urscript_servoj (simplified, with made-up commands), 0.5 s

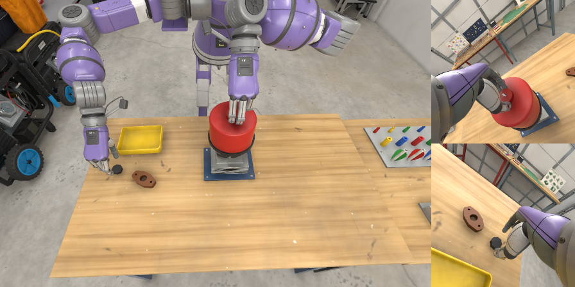R joints 116 69 -95 93 67 -46 33, 595 -368 55, 1 0 -100, 100 1 1, 29, tips 15 16 124, 15 77 125, 6 43 74, -10 40 66. L joints 126 21 -72 97 60 -98 69, 571 4 254, 0 0 -100, -100 0 0, 29, tips 15 -24 124, 23 -69 125, 6 -67 125, -10 -42 57. Torso joints 341. Base. Camera 939 -57 631, -59 2 -81, 3 100 1
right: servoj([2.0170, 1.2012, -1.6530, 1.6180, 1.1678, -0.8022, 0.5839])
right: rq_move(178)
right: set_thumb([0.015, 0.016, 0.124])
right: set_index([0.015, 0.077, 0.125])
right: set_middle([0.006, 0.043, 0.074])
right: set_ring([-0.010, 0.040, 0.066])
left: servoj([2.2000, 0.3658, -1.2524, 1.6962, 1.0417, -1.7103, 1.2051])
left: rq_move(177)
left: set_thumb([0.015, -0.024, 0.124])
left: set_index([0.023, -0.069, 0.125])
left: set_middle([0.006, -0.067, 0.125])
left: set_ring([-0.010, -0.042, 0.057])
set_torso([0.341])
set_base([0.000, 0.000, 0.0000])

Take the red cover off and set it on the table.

right: rq_move(152)
right: set_thumb([0.015, 0.009, 0.124])
right: set_index([0.015, 0.084, 0.125])
left: servoj([2.2841, 0.3300, -1.1930, 1.6132, 1.1006, -1.7719, 1.1449])
left: rq_move(217)
left: set_thumb([0.015, -0.041, 0.121])
left: set_index([0.022, -0.060, 0.123])
left: set_middle([0.006, -0.060, 0.122])
left: set_ring([-0.010, -0.043, 0.056])
set_base([0.000, 0.000, -0.0004])
